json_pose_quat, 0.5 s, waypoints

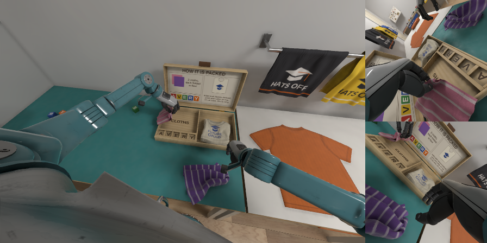R 419 -42 892, 0 0 -100, 94 34 0, 37, tips 15 21 125, 21 73 125, 4 73 125. L 557 313 888, 17 5 -98, -28 96 0, 0, tips 17 -43 122, 22 -57 125, 5 -57 124. Base. Head 25 51. Camera 114 33 1433, 57 27 -77, 43 -90 0
{"right": {"position": [0.419, -0.042, 0.892], "rotation": [0.003, -0.576, -0.817, 0.000], "gripper": 0.037, "thumb": [0.015, 0.021, 0.125], "index": [0.021, 0.073, 0.125], "middle": [0.004, 0.073, 0.125]}, "left": {"position": [0.557, 0.313, 0.888], "rotation": [0.091, -0.142, 0.986, 0.014], "gripper": 0.000, "thumb": [0.017, -0.043, 0.122], "index": [0.022, -0.057, 0.125], "middle": [0.005, -0.057, 0.124]}, "base": [0.000, 0.000, 0.000], "head": [0.444, 0.883]}

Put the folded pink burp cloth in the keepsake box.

{"right": {"position": [0.419, -0.042, 0.891], "gripper": 0.036, "thumb": [0.015, 0.021, 0.124]}, "left": {"position": [0.566, 0.262, 0.840], "rotation": [0.060, -0.142, 0.988, 0.008], "thumb": [0.017, -0.054, 0.118], "index": [0.020, -0.048, 0.121], "middle": [0.004, -0.054, 0.123]}}
